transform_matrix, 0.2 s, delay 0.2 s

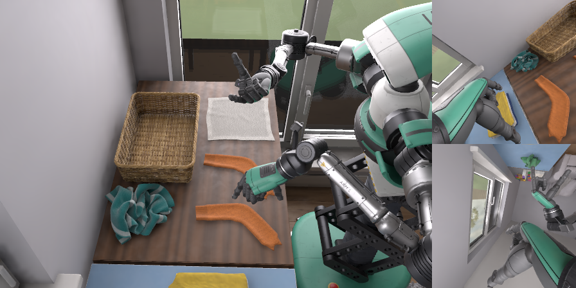R 537 63 521, 53 31 79, 6 91 -40, 72, tips 15 -12 123, 15 105 124, 6 44 74, -10 41 66, -21 39 59. L 469 259 288, 1 1 -100, -100 -1 -1, 72, tips 15 12 123, 15 -105 124, 6 -44 74, -10 -40 67, -21 -39 60. Base. Camera 558 892 1141, 2 -69 -72, -100 -3 0
right matrix: 0.845 0.057 0.532 0.537 -0.257 0.915 0.311 0.063 -0.469 -0.400 0.787 0.521; gripper: 0.072; thumb: 0.015 -0.012 0.123; index: 0.015 0.105 0.124; middle: 0.006 0.044 0.074; ring: -0.010 0.041 0.066; little: -0.021 0.039 0.059
left matrix: 0.007 -1.000 0.010 0.469 -1.000 -0.007 0.011 0.259 -0.011 -0.010 -1.000 0.288; gripper: 0.072; thumb: 0.015 0.012 0.123; index: 0.015 -0.105 0.124; middle: 0.006 -0.044 0.074; ring: -0.010 -0.040 0.067; little: -0.021 -0.039 0.060
base: 0.000 0.000 0.000

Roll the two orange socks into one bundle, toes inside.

right matrix: 0.117 0.156 0.981 0.620 0.363 0.913 -0.188 -0.029 -0.924 0.378 0.051 0.430; index: 0.015 0.106 0.124; middle: 0.006 0.043 0.075; ring: -0.010 0.040 0.066
left matrix: 0.008 -1.000 0.009 0.469 -1.000 -0.008 0.011 0.260 -0.011 -0.009 -1.000 0.288; index: 0.015 -0.106 0.124; middle: 0.006 -0.043 0.075; ring: -0.010 -0.041 0.067
